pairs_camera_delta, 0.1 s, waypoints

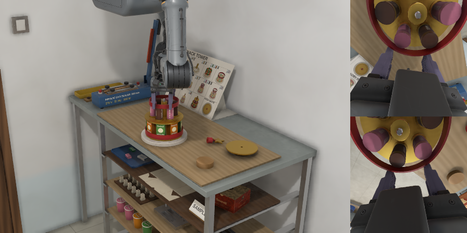R -56 -45 2062, -1 93 37, 100 4 -7, 60. L -43 -101 2198, 0 92 38, -100 -4 8, 60. Base. Camera 935, 1 -92 -38

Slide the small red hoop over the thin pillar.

R: position x=+1 y=+0 z=+2 rotation rx=+0.4 ry=+0.0 rz=-0.1 grip=-1 | L: position x=-1 y=+2 z=-2 rotation rx=-0.4 ry=+0.1 rz=+0.0 grip=-1 | base forward=+0 left=+0 turn_left=+0.0
